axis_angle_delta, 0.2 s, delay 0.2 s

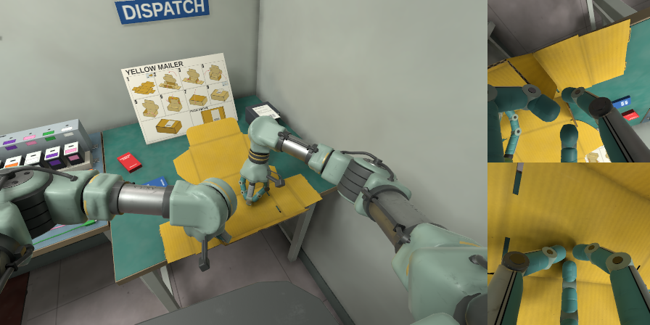R 539 -190 819, -17 19 -97, 6 98 18, 11, tips 0 -13 146, 12 7 147, -12 8 147. L 440 -23 885, 40 9 -91, -28 96 -3, 10, tips 0 -1 146, 17 -9 108, -17 -9 108. Base. Head -18 44. Camera 102 -26 1430, 69 -22 -69, -31 -95 0

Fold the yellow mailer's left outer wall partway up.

right position: -0.3 0.0 -1.2; rotation: 0.00 0.93 -0.37 0.5; gripper: 2.2; thumb: 0.0 -1.5 0.6; index: 0.0 0.0 0.0; middle: -0.1 -0.1 0.0
left position: -6.0 7.6 -4.6; rotation: 0.89 -0.02 0.45 1.9; gripper: 1.0; thumb: 0.0 0.1 0.0; index: 0.0 0.0 0.0; middle: 0.0 0.0 0.0
base: 0.0 0.0 0.0
